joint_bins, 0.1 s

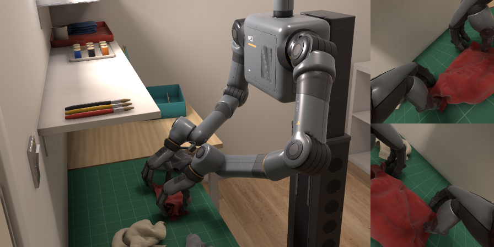R joints -3 24 -43 103 -12 -54 46, 479 -103 807, 6 0 -100, 99 14 6, 41, tips 16 18 124, 26 75 125, 6 76 125, -15 76 121. L joints 24 44 -76 104 -10 -53 83, 469 64 805, 8 -3 -100, -98 20 -8, 41, tips 16 -18 124, 26 -76 125, 6 -75 125, -15 -76 121. Torso joints 756. Base. Camera 732 1206 1581, -25 -89 -38, -95 29 -6

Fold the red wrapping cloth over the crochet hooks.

127 129 128 133 129 124 127 114 128 128 128 128 128 128 128 128 128 128 128 128 130 130 128 134 134 123 124 117 128 128 128 128 128 128 128 128 128 128 128 128 128 128 128 128
